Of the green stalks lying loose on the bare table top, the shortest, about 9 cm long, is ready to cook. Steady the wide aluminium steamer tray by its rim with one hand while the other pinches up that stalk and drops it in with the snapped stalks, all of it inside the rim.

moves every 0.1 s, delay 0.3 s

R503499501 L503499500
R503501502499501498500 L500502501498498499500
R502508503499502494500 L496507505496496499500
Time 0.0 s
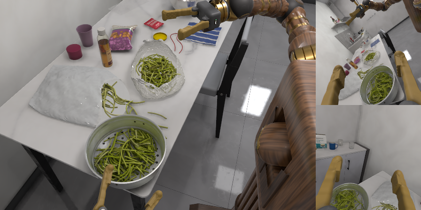C548 R508596408407508463464504593100e622617468 L489629312530506595587539470100e531586222

R502521506499503488500 L491515512493492498500
R501533508499505483496 L485523519489488497496
R501543510499507479500 L481530524486484495500
R501549511499508477493 L478533527485482495493
R501554512499510477500 L478535527484481495500
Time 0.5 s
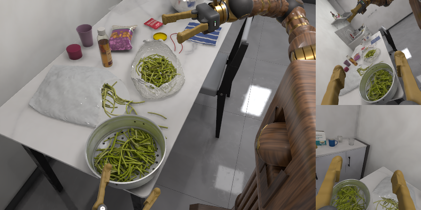C548 R508602409407517466467509594096e622617468 L486633315524512596590535474096e530585224

R501558513499511477492 L477535527484480495492
R501561514500513477500 L478535526484480495500
R501565515500514478493 L478535526484480494493
R501568516501515479500 L478536525485480494500
R501570516502515481493 L478536525485480494493
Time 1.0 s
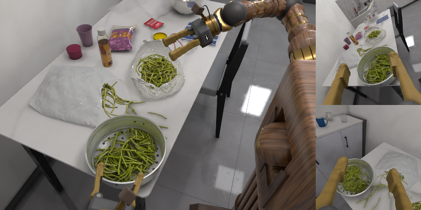C548 R507625414414546478485518597081e619613468 L476648326501532595597524491081e525583232

R500571517504515483500 L478536525486479493500
R500571516504515485493 L479536525487479493493
R499571516505515486500 L480538525488478492500
R499570516505514488493e434483488 L481540525489478491493
R498570516505514490500e432494486 L483540525491477491500
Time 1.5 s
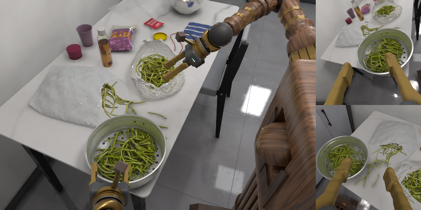C548 R506654421426567497511516598059e608603468 L466663337480552583598515514060e519586244

R497570516505513491493e434504485 L484540524493477491493
R496570515505513493500e435512483 L485540523495476492500
R495570515505513494494e436519480 L485539520497475493494
R494568514504512495500e440525478 L485539519500475495500
R493563513503511497500e447530478 L486537516502474496500
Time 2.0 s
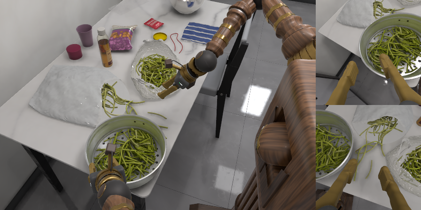C548 R503683427438577516531506595045e587602464 L457678347464565567590507542046e512599255

R494552511502509498500 L488534513503476497500e499557530
R495539508501507499500 L490527508503480498500e501548527
R497523505 L495519505502486499500e502534522
R499511502 L498510501e501520518
R501503501 Le501510513
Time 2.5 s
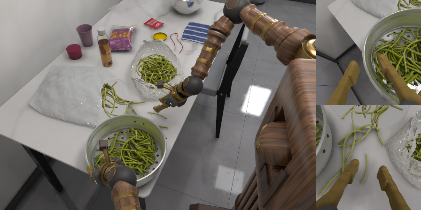C548 R500708432445579528545500589039e571612458 L450693354448567553572501570040e510622262

hold
hold
hold
L504500499500500500500
hold
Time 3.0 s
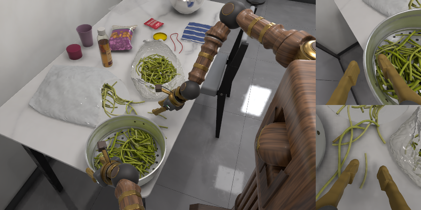C548 R499710433446579529546500589039e570614457 L449695355445566550567500574040e511626263

R503499500
R504499500
L504501499
hold
hold
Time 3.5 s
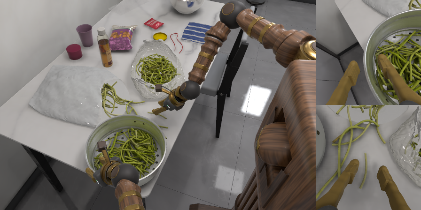C548 R499710433446579529546500589039e570614457 L449695355444566550567500574040e511626263

R501501501500500500495 L502503500500500500496
R499503502500501500489 L500506500500500500492
R496507503 L497513500
R494512504500501500495 L496520500499500500497
R495516504 L497523500
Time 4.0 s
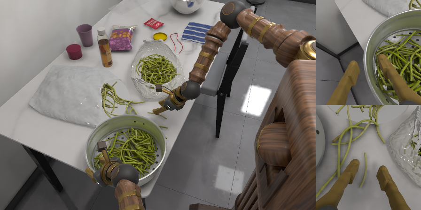C548 R499711433446579529547500588028e570614457 L448695355444566550567500574032e511627263

R496518503500500500495 L499523500
R499515502 L502519499
R501512501 L503515498
R501508500 L505511499
R502507500 L505509499500499500478
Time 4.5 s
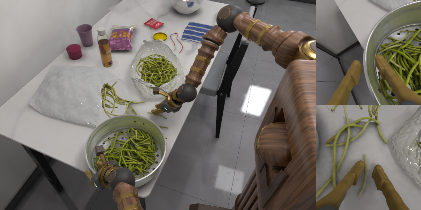C548 R497717435446579529548500588018e567618455 L445704355444566550567500574029e512632267

R502505500
R502504501 L505504498500500499500
L505502498
hold
hold
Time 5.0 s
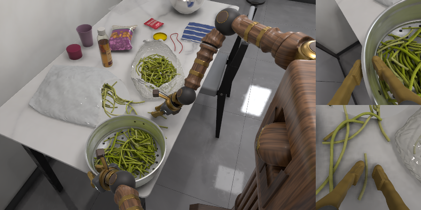C548 R497719435446579529547500588018e566619454 L445707355444566550566500575008e512635268

hold
hold
hold
hold
hold
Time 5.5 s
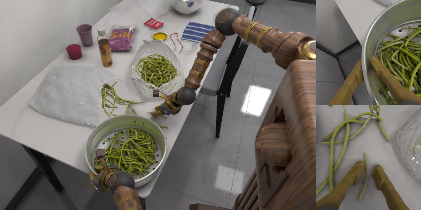C548 R497719435446579529547500588018e566619454 L445707355444566551567499575007e512634268

hold
hold
hold
hold
hold
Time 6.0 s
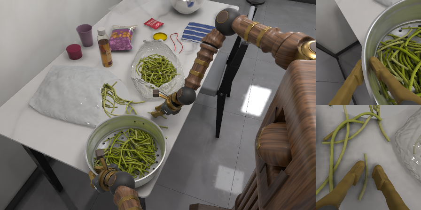C548 R497719435446579529547500588018e566619454 L445707355444566551567499575007e512634268

hold
hold
R502503501500500500491
R502503501500500500491
R502503501500500500491
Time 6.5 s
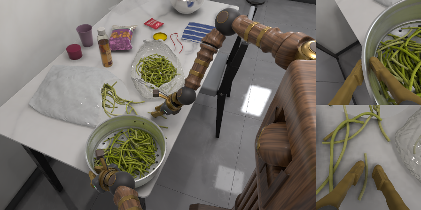C548 R497719435446579529547500588018e566619454 L445707355444566551567499575007e512634268

R501503500500500500488
R501503499
hold
R501501500
R501496499
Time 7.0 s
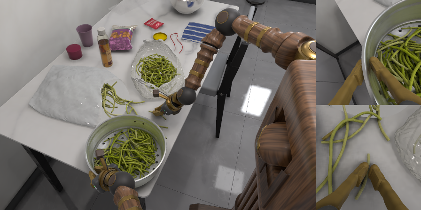C548 R497720435446579529548500588002e566620455 L445707355444566551567499575007e512634268

R501488499
R500473498501499500500
R499459496501497500500
R496447490501493501500e503471502
R493442483500489501500e503468501
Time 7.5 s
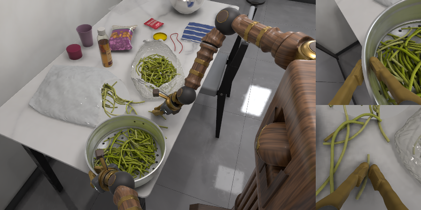C548 R496716435445579529547500588002e567617455 L445707355444566551567499574007e512634268

R489442475500486501500e500468498
R485445467500485502500
R480454458501485502500
R476463451501485502500
R473476445501484502500e460488470
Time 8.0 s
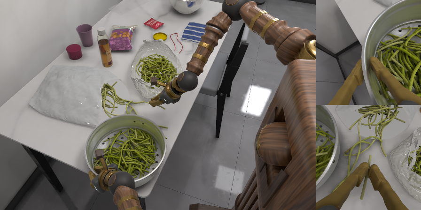C548 R492694427441578521534501594002e571604457 L445707355444566551567499575007e512634268

R472488442501484502500e456495465
R472502440500484502500e455506464
R472514441500484502500e454514460
R474525445500484502500e457525461
R477535450500485502500
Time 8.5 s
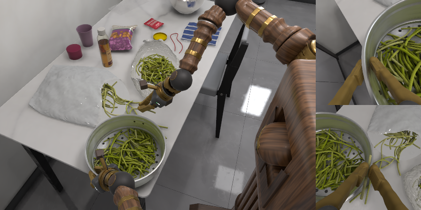C548 R481685405435576508512500599002e559598448 L445707355444566551567499575007e512634268

R482542459500488502500
R487544468500492501500
R492538479500495501500
R497528488
R500517495
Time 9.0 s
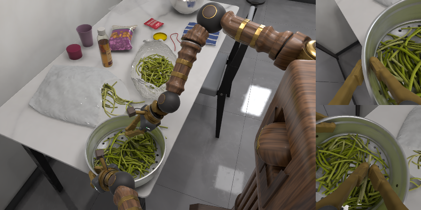C548 R471698386433574496494499600002e545609435 L445707355444566551567499575007e512634268

hold
hold
hold
hold
hold
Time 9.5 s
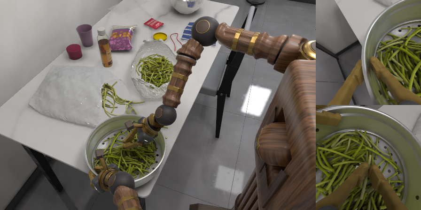C548 R470706383433574494491500600002e543615432 L445707355444566551567499575007e512634268

hold
hold
hold
hold
hold
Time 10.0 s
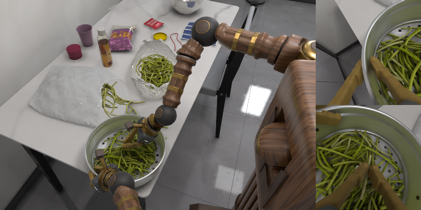C548 R470706383433574494491500600002e543615432 L445707355444566551567499575007e512634268

hold
hold
hold
hold
R502500500500500500524
